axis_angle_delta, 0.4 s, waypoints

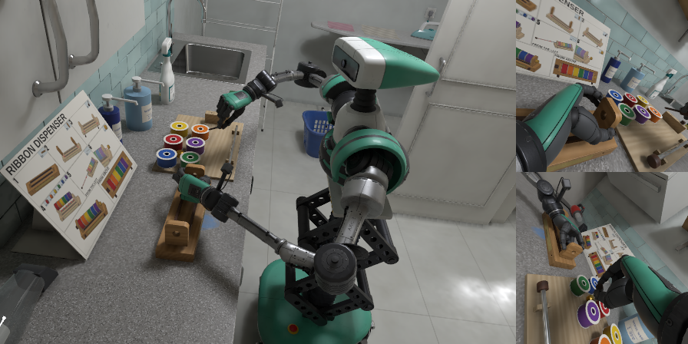R 469 -84 1064, 45 21 -87, 52 73 44, 2, tips 16 34 124, 16 59 125, 7 45 63, -10 43 56, -22 42 51. L 523 112 986, 6 -92 -39, -99 -1 -14, 55, tips 16 -13 125, 24 -84 125, 6 -82 125, -10 -43 56, -22 -42 51. Base. Camera 366 1059 1725, -3 -81 -59, -99 -5 13

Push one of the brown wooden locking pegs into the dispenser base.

right position: -3.0 9.3 -4.9; rotation: -0.53 -0.67 0.52 25.5; gripper: 0.0; thumb: 0.2 1.8 -0.6; index: 0.3 -1.7 -0.7; middle: 0.0 0.0 0.0; ring: 0.0 0.0 0.0; little: 0.0 0.0 0.0
left position: 0.0 0.0 -0.1; rotation: 0.44 -0.86 -0.25 0.1; gripper: 4.0; thumb: -0.1 -2.6 -0.5; index: -0.1 1.4 -0.2; middle: 0.0 1.4 -0.3; ring: 0.0 0.0 0.0; little: 0.1 0.1 0.0
base: 0.0 0.0 0.0
